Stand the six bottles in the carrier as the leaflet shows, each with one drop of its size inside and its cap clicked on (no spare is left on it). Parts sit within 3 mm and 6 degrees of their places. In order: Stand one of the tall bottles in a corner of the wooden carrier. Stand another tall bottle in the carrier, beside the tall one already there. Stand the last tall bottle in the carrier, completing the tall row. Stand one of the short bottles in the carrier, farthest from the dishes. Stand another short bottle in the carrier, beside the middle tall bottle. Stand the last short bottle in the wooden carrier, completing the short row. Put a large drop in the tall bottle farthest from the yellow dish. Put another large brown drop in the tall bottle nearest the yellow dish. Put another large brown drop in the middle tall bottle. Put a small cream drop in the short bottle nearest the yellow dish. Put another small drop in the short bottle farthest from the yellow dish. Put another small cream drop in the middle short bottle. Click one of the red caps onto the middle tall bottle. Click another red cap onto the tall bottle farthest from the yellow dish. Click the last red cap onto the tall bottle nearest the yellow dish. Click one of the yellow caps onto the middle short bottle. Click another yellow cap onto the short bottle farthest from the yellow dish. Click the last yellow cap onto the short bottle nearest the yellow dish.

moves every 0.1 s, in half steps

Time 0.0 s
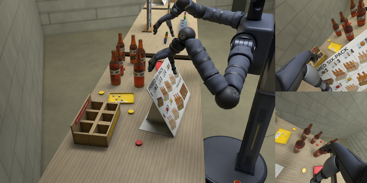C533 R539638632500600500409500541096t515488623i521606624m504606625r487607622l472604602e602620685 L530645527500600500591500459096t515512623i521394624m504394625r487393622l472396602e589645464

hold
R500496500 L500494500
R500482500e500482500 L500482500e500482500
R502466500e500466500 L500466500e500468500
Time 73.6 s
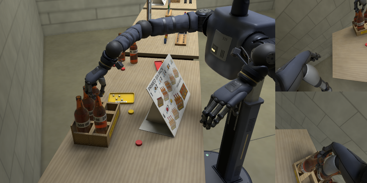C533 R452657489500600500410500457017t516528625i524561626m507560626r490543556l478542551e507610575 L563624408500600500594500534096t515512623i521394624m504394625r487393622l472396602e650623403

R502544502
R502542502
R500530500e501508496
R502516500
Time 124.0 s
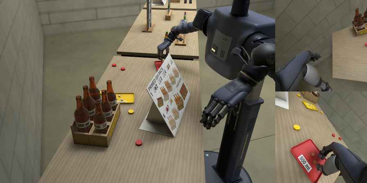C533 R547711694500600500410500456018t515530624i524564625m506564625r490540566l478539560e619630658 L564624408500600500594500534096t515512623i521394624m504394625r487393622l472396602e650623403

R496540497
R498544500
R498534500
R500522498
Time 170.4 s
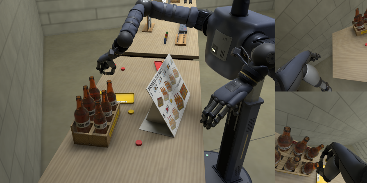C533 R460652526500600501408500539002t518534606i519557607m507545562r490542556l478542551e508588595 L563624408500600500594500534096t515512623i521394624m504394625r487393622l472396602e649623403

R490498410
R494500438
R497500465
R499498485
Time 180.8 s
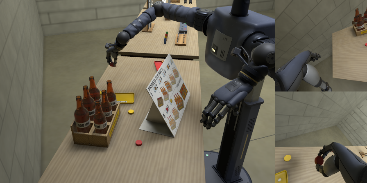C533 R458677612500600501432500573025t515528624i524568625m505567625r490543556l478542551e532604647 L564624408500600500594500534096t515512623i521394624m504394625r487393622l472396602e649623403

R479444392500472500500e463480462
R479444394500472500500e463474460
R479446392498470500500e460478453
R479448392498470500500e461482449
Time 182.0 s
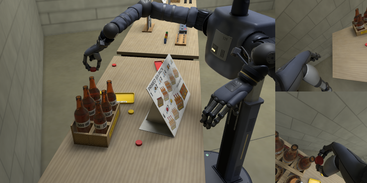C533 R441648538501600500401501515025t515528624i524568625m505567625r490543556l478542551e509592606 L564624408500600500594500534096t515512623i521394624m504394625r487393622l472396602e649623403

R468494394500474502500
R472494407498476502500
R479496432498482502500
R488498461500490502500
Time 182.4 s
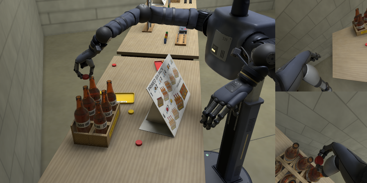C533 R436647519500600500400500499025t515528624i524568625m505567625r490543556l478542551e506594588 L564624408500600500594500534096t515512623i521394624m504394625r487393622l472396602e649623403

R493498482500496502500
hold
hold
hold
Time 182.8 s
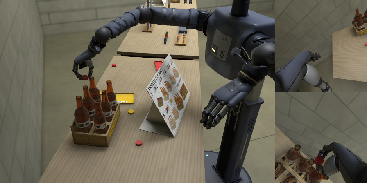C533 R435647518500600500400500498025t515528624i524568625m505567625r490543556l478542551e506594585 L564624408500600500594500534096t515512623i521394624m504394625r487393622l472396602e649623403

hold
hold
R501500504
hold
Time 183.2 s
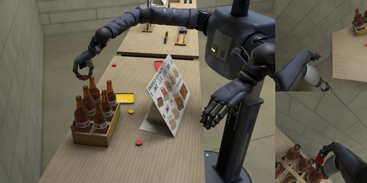C533 R435647518500600500400500498025t515528624i524568625m505567625r490543556l478542551e506594586 L564624408500600500594500534096t515512623i521394624m504394625r487393622l472396602e649623403

hold
Rt504525492i497483495m501488496
hold
R500504498
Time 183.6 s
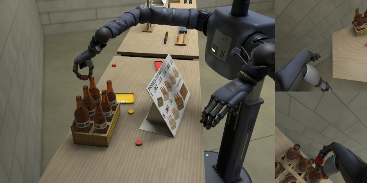C533 R435647518500600500400500498025t516527624i523567625m507566625r490543556l478542551e506594586 L564624408500600500594500534096t515512623i521394624m504394625r487393622l472396602e649623403

R499516494
R500528490t502526491i498485496m499491497
R500538488
R498540489
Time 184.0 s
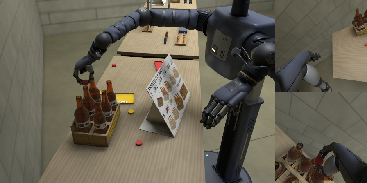C533 R435654516500600500400500498025t515527624i523567625m506566625r490543556l478542551e506597584 L564624408500600500594500534096t515512623i521394624m504394625r487393622l472396602e649623403

R499534494t502524492
R500524498i498486495
R500518500t502523492e500504498
R502518500e499502496
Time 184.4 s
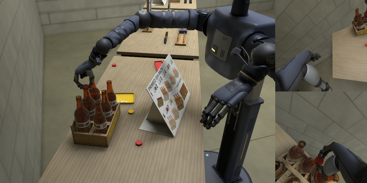C533 R435659515500600500400500498025t515527624i523567625m506566625r490543556l478542551e506600583 L564624408500600500594500534096t515512623i521394624m504394625r487393622l472396602e649623403

R500516500t503525491i498485495m500490496
R502518500t503526491
hold
R500512500
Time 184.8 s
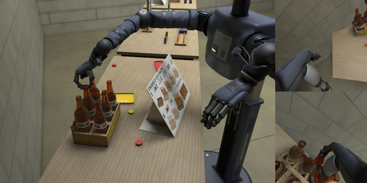C533 R435659516499600500400499498025t515528624i523568625m506567624r490543556l478542551e506600583 L564624408500600500594500534096t515512623i521394624m504394625r487393622l472396602e649623403

R500504500
R502498498
R502494500
R502492500
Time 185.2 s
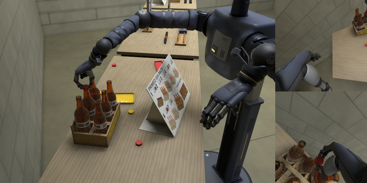C533 R435659516500600500400500498025t515527624i523568625m506567625r490543556l478542551e506600583 L563624408500600500594500534096t515512623i521394624m504394625r487393622l472396602e649623403

R500492500
hold
hold
hold
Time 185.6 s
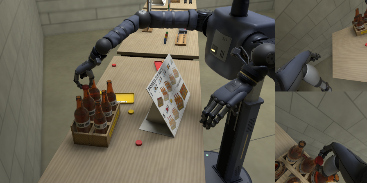C533 R435659515500600500400500498025t515527624i523568625m506567625r490543556l478542551e506600583 L563624408500600500594500534096t515512623i521394624m504394625r487393622l472396602e649623403

R511490506
R518486514
R514490513
R509494506
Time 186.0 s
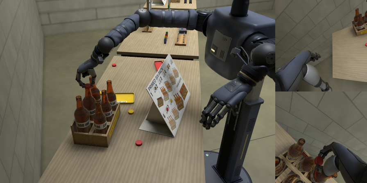C533 R437658517500600500400500498025t515527624i523568625m506567625r490543556l478542551e506599586 L563624408500600500594500534096t515512623i521394624m504394625r487393622l472396602e649623403

R504502501
R500510498
R493510493
R486508487
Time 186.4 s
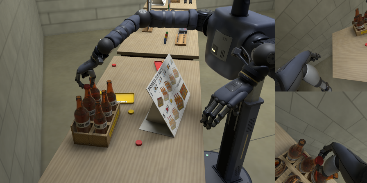C533 R436659516499600500400499498025t515527624i523568625m506567624r490543556l478542551e506600585 L564624408500600500594500534096t515512623i521394624m504394625r487393622l472396602e649623403

R489506492
hold
hold
R502504500
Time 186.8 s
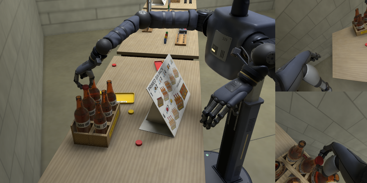C533 R435659515500600500400500498025t515527624i523568625m506567624r490543556l478542551e506600583 L564624408500600500594500534096t515512623i521394624m504394625r487393622l472396602e649623403

hold
hold
hold
hold
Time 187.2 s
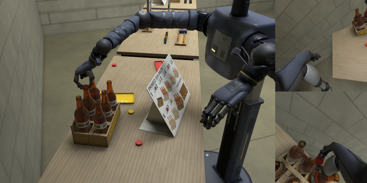C533 R435659515500600500400500498025t515527624i523568625m506567624r490543556l478542551e506600583 L564624408500600500594500534096t515512623i521394624m504394625r487393622l472396602e649623403

Rt502521494i499488497m500491497
R502502500t501508498i500495499m500497499
Rt500499500i500501500m500501500
R500500500t500498500i499502500m500502500
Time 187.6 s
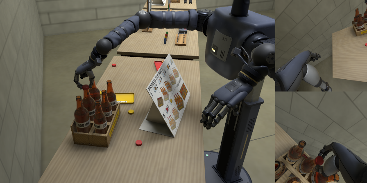C533 R435659515500600500400500498028t515526624i523569625m506568625r490543556l478542551e506600583 L564624408500600500594500534096t515512623i521394624m504394625r487393622l472396602e649623403

R500490500t500497500i499503500m500503500
R500474500t500496500i500503500m500503500
R500454500t500492500i501507500m500507500r500500503l501498502e502470500
R502442500i501505500r500497506l501498505
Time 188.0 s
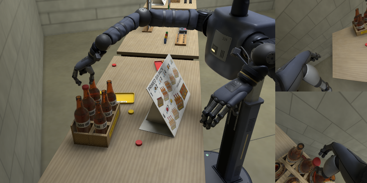C533 R435652515500600500400500498041t514520624i523575625m506574625r490543558l479540552e506597583 L563624408500600500594500534096t515512623i521394624m504394625r487393622l472396602e649623403

R502446500i501502500r500499504l500499504
R500462502m500501500r500498504l500499502
R498482502r500498503l500500502
Rr500498503
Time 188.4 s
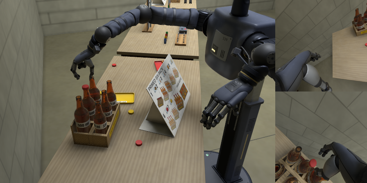C533 R435645515500600500400500498045t514517624i524576625m506577625r490540563l478539556e506593583 L564624408500600500594500534096t515512623i521394624m504394625r487393622l472396602e649623403

R500500500r500500502
Rl501500502
Rr500501501
Rr500500501l500500502
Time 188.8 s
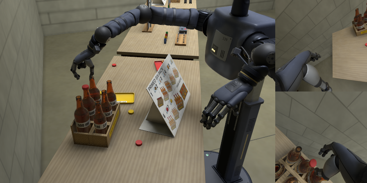C533 R435645515500600500400500498045t514517624i524576625m506577625r490540565l479539558e506593583 L564624408500600500594500534096t515512623i521394624m504394625r487393622l472396602e649623403

Rr500500501
Rl500500501
hold
B492500505
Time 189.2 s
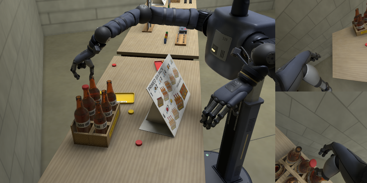C533 R435645515500600500400500498045t514517624i524576625m506577625r490540566l478539560e506593583 L564624408500600500594500534096t515512623i521394624m504394625r487393622l472396602e649623403

B478500513
B464499522
R516488501 B453499529
L522494504 B447498531
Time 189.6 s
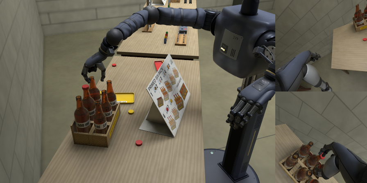C533 R453646508500600500400500491045t514517624i524576625m506577625r490540566l478539560e517593581 L589624410500600500592500540096t515512623i521394624m504394625r487393622l472396602e671623410

R511490504 B448499530
B454499526
B465499521
B480500513
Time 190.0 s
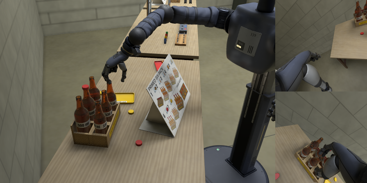C533 R475644502499600500401499483045t514517624i524576625m506577625r490540566l478539560e533593579 L618623415499600500588501547096t515512623i521394624m504394625r487393622l472396602e701624423

R490506498 L489504496 B494500500
B502500488
B505500476
R495504505 L493500503 B507500464
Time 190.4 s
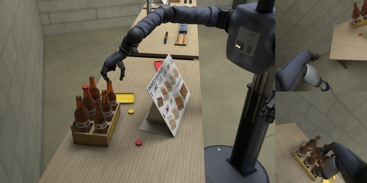C533 R471645510500600500401500488045t514517624i524576625m506577625r490540566l478539560e534593583 L609624416500600500590500543096t515512623i521394624m504394625r487393622l472396602e697624421

B509499453
B511499444
R499500504 L497498504 B513499437
L496500501 B514499431
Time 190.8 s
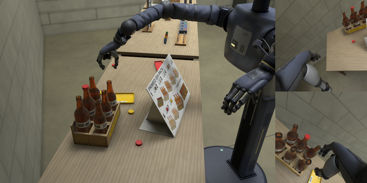C533 R461645544500600500400500506045t514517624i524576625m506577625r490540566l478539560e537593602 L580624426500600500597500526096t515512623i521394624m504394625r487393622l472396602e670623415

B515499427
R500500502 B515499426
B514499427
B513499430
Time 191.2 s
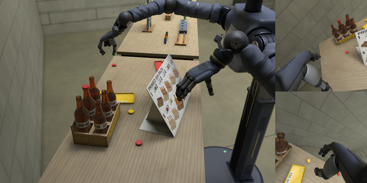C533 R458645586500600500404500529045t514517624i524576625m506577625r490540566l478539560e545593626 L547624444500600500600500503096t515512623i521394624m504394625r487393622l472396602e632623413

B513499436
B511499444
B509499454
R503498496 B507499465
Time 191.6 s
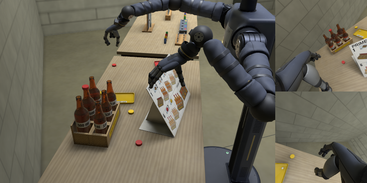C533 R461645616500600500410500544045t514517624i524576625m506577625r490540566l478539560e555593643 L526624462500600500599500487096t515512623i521394624m504394625r487393622l472396602e603623417

L505498497 B505500476
R501498496 B502500488
R499498494 L503500496
hold
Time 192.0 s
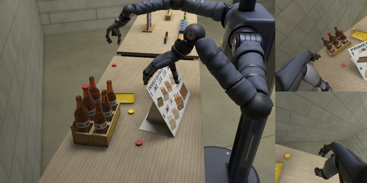C533 R463645621500600500412500547045t514517624i524576625m506577625r490540566l478539560e558593646 L523624465500600500599500484096t515512623i521394624m504394625r487393622l472396602e596623419

hold
L500500500
hold
hold
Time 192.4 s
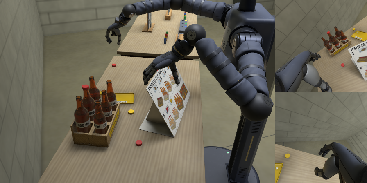C533 R463645621500600500412500547045t514517624i524576625m506577625r490540566l478539560e558593646 L523624465500600500599500484096t515512623i521394624m504394625r487393622l472396602e596623419

hold
hold
hold
Lr500504501
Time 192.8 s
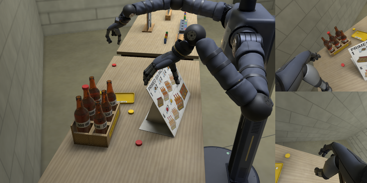C533 R463645621500600500412500547045t514517624i524576625m506577625r490540566l478539560e558593646 L523624465500600500599500484096t515512623i521394624m504394625r487393622l472396602e596623419

Li501500500m501500500r500524499l501512505
Li502500500m502500500r501557481l504543504
Li502500500r502558455l507562480
Lr503535451l505547456
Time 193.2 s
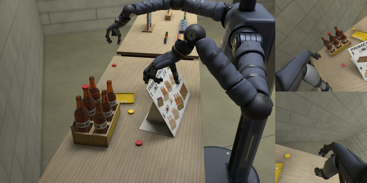C533 R463645621500600500412500547045t514517624i524576625m506577625r490540566l478539560e558593646 L523624465500600500599500484096t515512623i523395624m506394625r489457588l478454594e596623419

Lr501509470l502519458
Ll500501480
Lr500500495l501499493
Lr500500498l500499497
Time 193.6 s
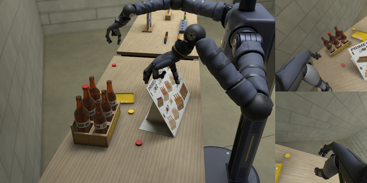C533 R463645621500600500412500547045t514517624i524576625m506577625r490540566l478539560e558593646 L523624465500600500599500484096t515512623i523394624m506394625r490460568l479461561e596623419

L500502502500502500500r500500498l501500498
L495504505500506498500r500500498
L490506508500510498500e491500502
L485508511502514498500r500499499e485506505
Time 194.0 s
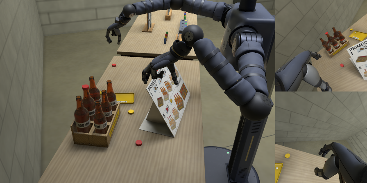C533 R463645621500600500412500547045t514517624i524576625m506577625r490540566l478539560e558593646 L521625466501600500598499478096t515512623i523394624m506394625r490460566l479461560e595623419

L480514516502518498500e485504505
L478516520502520498500e480500506
L475516522502522498500e478498506
L472518525502526498500e476502507
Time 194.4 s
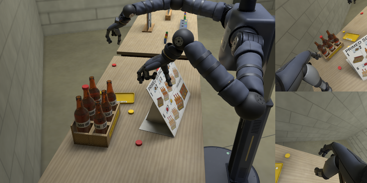C533 R463645621500600500412500547045t514517624i524576625m506577625r490540566l478539560e558593646 L516629471503600501593498462096t515512623i523394624m506394625r490460566l479461560e591623420

L469520524502528498500e474498507
L469522524502526500500e476500507
L469520524502526502500e476496507
L469520524502526502500e476492507
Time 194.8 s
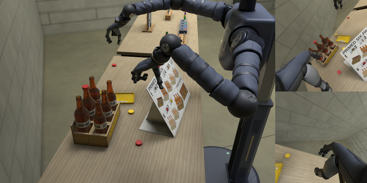C533 R463645621500600500412500547045t514517624i524576625m506577625r490540566l478539560e558593646 L509633476504600501583498444096t515512623i523394624m506394625r490460566l479461560e585622422

L469520520502522502500e478490506
L470518516499520504500e481488504
L473516511499518504500e483488505
L478514510499516504500e487490504
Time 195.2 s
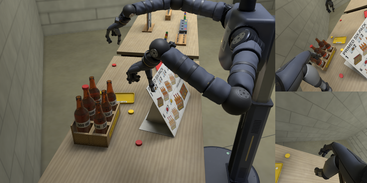C533 R463645621500600500412500547045t514517624i524576625m506577625r490540566l478539560e558593646 L503637479502600501574499433096t515512623i523394624m506394625r490460566l479461560e580620424

L480512508499512504500e489488502
L485510505500510502500e494492501
L487508502500506502500e496494501
L494504501500504502500e498494500
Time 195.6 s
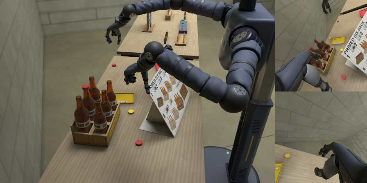C533 R463645621500600500412500547045t514517624i524576625m506577625r490540566l478539560e558593646 L499640481501600500568500427096t515512623i523394624m506394625r490460566l479461560e578618424

L498502500
hold
hold
hold
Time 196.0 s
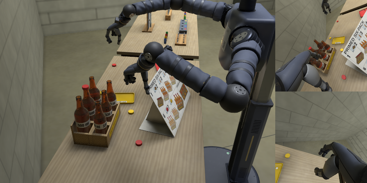C533 R463645621500600500412500547045t514517624i524576625m506577625r490540566l478539560e558593646 L499640481500600500568500427096t515512623i523394624m506394625r490460566l479461560e578618424

L500512500t500495501i500505501m500505500
L500530500
L500560500t500496501m500504500
L502586500
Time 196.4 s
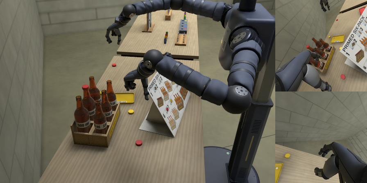C533 R463645621500600500412500547045t514517624i524576625m506577625r490540566l478539560e558593646 L499650481500600500568500427093t515507624i523399625m506399625r490460566l479461560e580619424

L502606500
L500618500
L500626502
L500626500
